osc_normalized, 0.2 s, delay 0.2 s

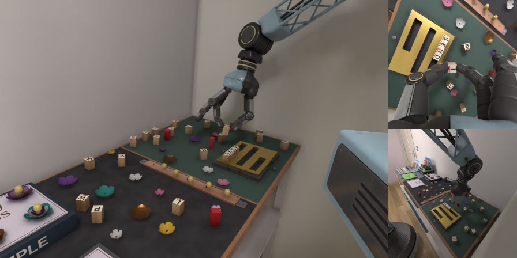R 682 319 107, -25 22 -94, 5 98 21, 14, tips 0 -19 175, 30 97 176, 0 17 177, -30 94 176. Base. Camera -102 374 394, 93 6 -37, 9 -99 6

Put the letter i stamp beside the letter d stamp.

[-0.008, -0.087, -0.076, 0.003, -0.007, -0.200, 1.00, 0.000, 0.000, 0.000, 0.000, 0.000, 0.000, 0.000, 0.000, 0.000, 0.000, 0.000, 0.000, 0.000, 0.000, 0.000]
